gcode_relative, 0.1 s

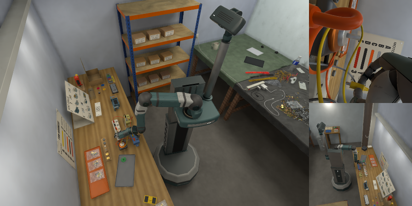R -51 -600 92, -63 -62 -47, 60 -77 22, 1, tips 18 34 106, 19 56 108, 6 45 62. Base. Camera 738 -422 1311, -65 13 -75, 20 98 0

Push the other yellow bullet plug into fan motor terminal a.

G91 G1 X0.0 Y0.0 Z-1.1 A0.0 B0.0 C0.0 S0.0
